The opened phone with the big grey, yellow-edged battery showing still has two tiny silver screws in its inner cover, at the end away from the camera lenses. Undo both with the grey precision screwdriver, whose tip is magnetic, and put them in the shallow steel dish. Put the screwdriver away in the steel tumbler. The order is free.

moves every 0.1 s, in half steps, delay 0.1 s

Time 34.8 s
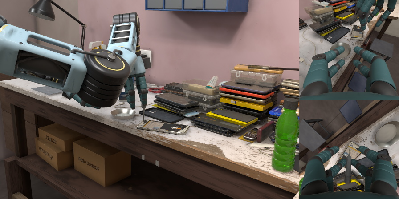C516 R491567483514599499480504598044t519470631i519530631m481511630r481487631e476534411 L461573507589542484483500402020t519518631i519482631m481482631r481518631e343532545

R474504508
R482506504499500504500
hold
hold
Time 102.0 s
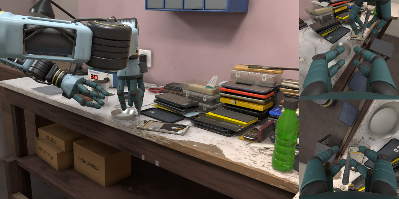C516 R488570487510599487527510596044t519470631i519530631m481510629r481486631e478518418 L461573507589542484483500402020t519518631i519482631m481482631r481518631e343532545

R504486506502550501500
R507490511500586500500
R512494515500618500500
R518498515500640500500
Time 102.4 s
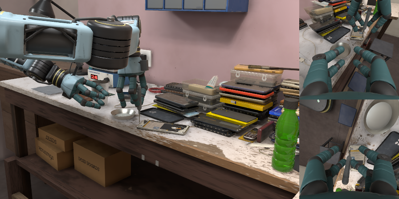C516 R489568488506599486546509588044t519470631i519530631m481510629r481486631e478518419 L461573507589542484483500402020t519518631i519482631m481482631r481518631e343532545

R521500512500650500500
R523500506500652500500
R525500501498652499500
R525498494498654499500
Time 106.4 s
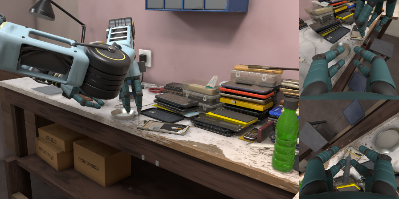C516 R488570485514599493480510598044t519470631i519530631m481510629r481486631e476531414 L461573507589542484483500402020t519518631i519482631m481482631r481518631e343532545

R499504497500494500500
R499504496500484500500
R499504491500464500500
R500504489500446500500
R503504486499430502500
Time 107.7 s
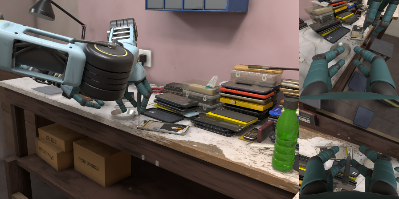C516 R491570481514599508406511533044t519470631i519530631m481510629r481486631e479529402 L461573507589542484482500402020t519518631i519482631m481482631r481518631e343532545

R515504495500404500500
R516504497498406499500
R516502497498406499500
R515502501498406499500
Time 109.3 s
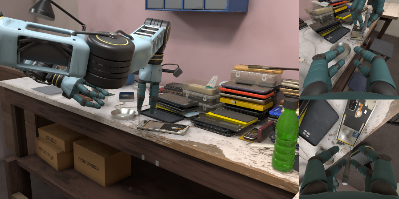C516 R498570485487599510504511401044t519470631i519530631m481510629r481486631e479525408 L461573507589542484483500402020t519518631i519482631m481482631r481518631e343532545

R495502515501406498500
R493504514499408497500
R489504513499410497500
R489504513501412498500
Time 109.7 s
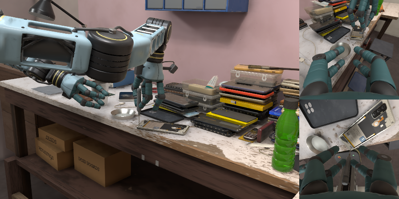C516 R497570488484599502556511418044t519470631i519530631m481510629r481486631e478523414 L461573507589542484483500402020t519518631i519482631m481482631r481518631e343532545

R488504510500414500500
R488502509500416500500
R487502508500418500500
R485504505501418498500
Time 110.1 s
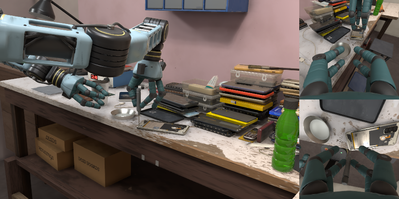C516 R496570489485599495587510451044t519470631i519530631m481510629r481486631e477522420 L461573507589542484483500402020t519518631i519482631m481482631r481518631e343532545

R483504505501418498500
R484504503501418498500
R485502501500418500500
R485504499500418500500
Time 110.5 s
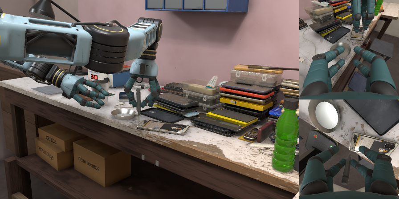C516 R494570490490599489599510492044t519470631i519530631m481510629r481486631e476520423 L461573507589542484483500402020t519518631i519482631m481482631r481518631e343532545

R484504498500416500500
R484504496500416500500
R483504494500414500500
R484504492500414500500
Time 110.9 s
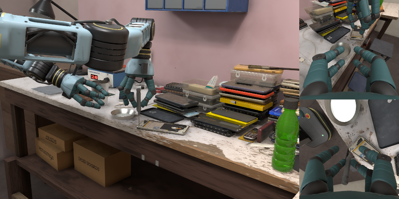C516 R491570490495599486593510536044t519470631i519530631m481510629r481486631e476520423 L461573507589542484483500402020t519518631i519482631m481482631r481518631e343532545

R484502490500412500500
R485504488500410500500
R488504487500408500500
R488504485499410502500
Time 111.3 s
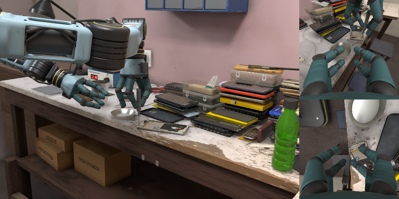C516 R490570489502599485571509570044t519470631i519530631m481510629r481486631e477519422 L461573507589542484482500402020t519518631i519482631m481482631r481518631e343532545

R490504486499416502500
R493504489499438502500
hold
hold
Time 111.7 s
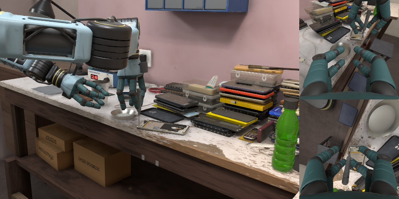C516 R488570487508599487531510595044t519470631i519530631m481510629r481486631e478518418 L461573507589542484482500402020t519518631i519482631m481482631r481518631e343532545

hold
R499504497500498500500
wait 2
R499494497
R498488499499504502500
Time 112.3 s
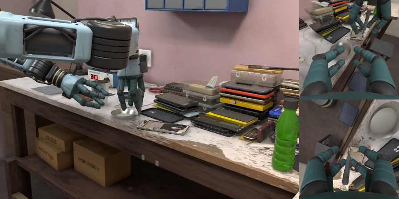C516 R488570487509599487527510596044t519470631i519530631m481510629r481486631e478518417 L461573507589542484483500402020t519518631i519482631m481482631r481518631e343532545

R499484502499522502500
R502484505500548500500
R507488511500586500500
R514494514500618500500
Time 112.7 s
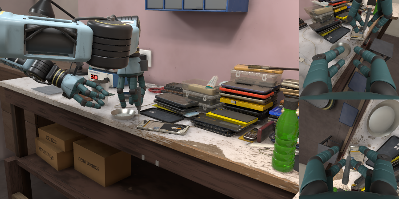C516 R488569487507599486536510593044t519470631i519530631m481510629r481486631e478518418 L461573507589542484483500402020t519518631i519482631m481482631r481518631e343532545

R519498513500640500500
R522500510500650500500
R523500506501652498500
R523500500501654498500
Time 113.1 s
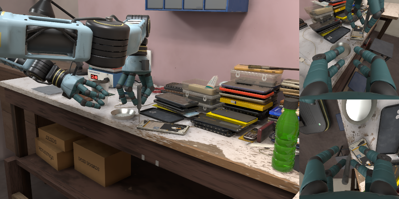C516 R491568490497599485586510550044t519470631i519530631m481510629r481486631e476518423 L461573507589542484483500402020t519518631i519482631m481482631r481518631e343532545

R524500494501654498500
R523500489500654500500
R521500484500654500500
R518500481500654500500
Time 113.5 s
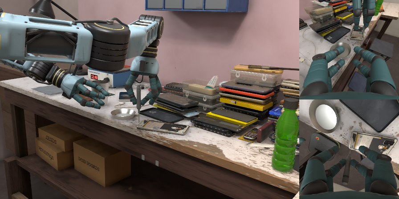C516 R495568490487599492595510470044t519470631i519530631m481510629r481486631e477519421 L461573507589542484483500402020t519518631i519482631m481482631r481518631e343532545

R513500477500654500500
R509498474502654501500
R504500472502654501500
R498498471500654500500
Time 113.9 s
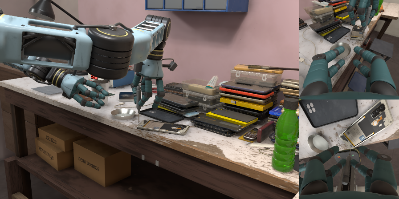C516 R497568487485599503551510415044t519470631i519530631m481510629r481486631e479522413 L461573507589542484482500402020t519518631i519482631m481482631r481518631e343532545

R491500473499654502500
R485500476499654502500
R482500479501654503500
R479500482500654500500
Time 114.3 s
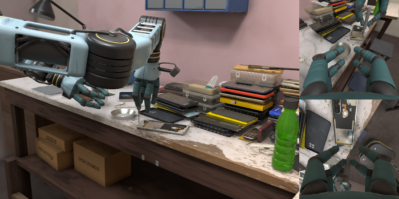C516 R497568483494599514462511408044t519470631i519530631m481510629r481486631e480524402 L461573507589542484482500402020t519518631i519482631m481482631r481518631e343532545

R475500487502654501500
R471500492499654502500
R472500496501656503500
R471498502502656501500
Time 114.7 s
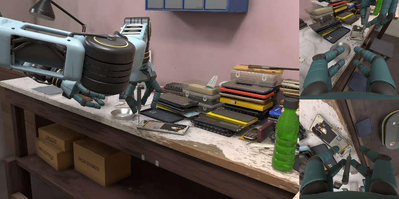C516 R494569480506599515407511465044t519470631i519530631m481510629r481486631e480525397 L461573507589542484482500402020t519518631i519482631m481482631r481518631e343532545

R474498508500656500500
R474500512500654500500
R479500518500654500500
R482500521500650500500
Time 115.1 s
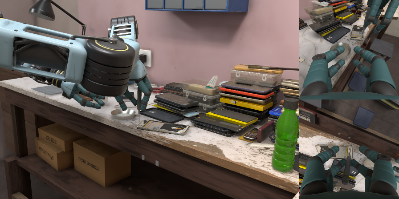C516 R490569481515599506412510546044t519470631i519530631m481510629r481486631e479527402 L461573507589542484483500402020t519518631i519482631m481482631r481518631e343532545

R486500521500632500500
R490500516500606500500
R495500509500568500500
hold
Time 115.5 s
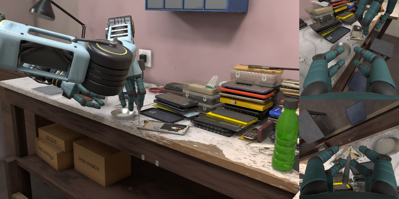C516 R488569484514599495465510593044t519470631i519530631m481510629r481486631e478529412 L461573507589542484483500402020t519518631i519482631m481482631r481518631e343532545

R497500501
R498500499501504498500
hold
hold
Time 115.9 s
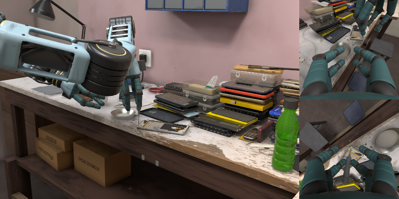C516 R488569485513599492480510598044t519470631i519530631m481510629r481486631e477529414 L461573507589542484483500402020t519518631i519482631m481482631r481518631e343532545

hold
R500500500499500502500
hold
R500504500
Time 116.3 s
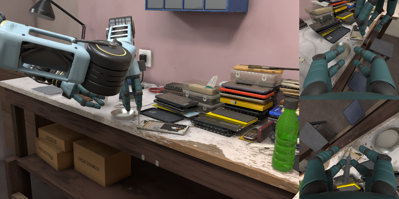C516 R488569485514599492481510598044t519470631i519530631m481510629r481486631e477529414 L461573507589542484483500402020t519518631i519482631m481482631r481518631e343532545

R501506498501500503500
hold
hold
hold
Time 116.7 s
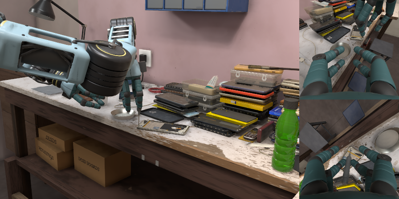C516 R488570485512599493480510598044t519470631i519530631m481510629r481486631e477530414 L461573507589542484483500402020t519518631i519482631m481482631r481518631e343532545

R498498499
R498494499
hold
R499494497
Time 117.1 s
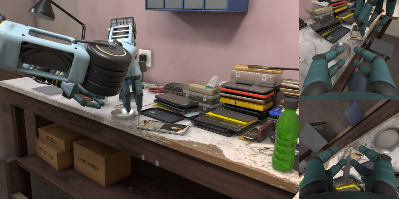C516 R488570485512599493480510598044t519470631i519530631m481510629r481486631e477530414 L461573507589542484483500402020t519518631i519482631m481482631r481518631e343532545

R499496497
R499498497
R498502499
R498506499
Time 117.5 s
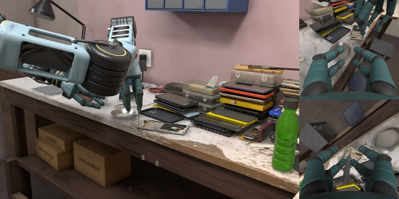C516 R488569484512599493480510598044t519470631i519530631m481510629r481486631e477529413 L461573507589542484483500402020t519518631i519482631m481482631r481518631e343532545

R498506499
hold
hold
R499502497500494500500
R499504496501484498500
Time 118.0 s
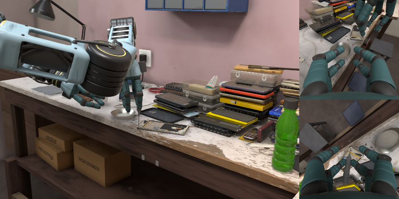C516 R488570485512599493480510598044t519470631i519530631m481510629r481486631e477530413 L461573507589542484483500402020t519518631i519482631m481482631r481518631e343532545

R501504492501464498500
R502504490500446500500
R503502486500430500500
R505502485500418500500
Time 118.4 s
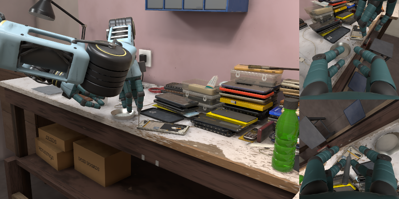C516 R488570484514599495467510594044t519470631i519530631m481510629r481486631e477529411 L461573507589542484482500402020t519518631i519482631m481482631r481518631e343532545

R505502485500410500500
R507502486500406500500
R509500486498406499500
R511500487500406500500
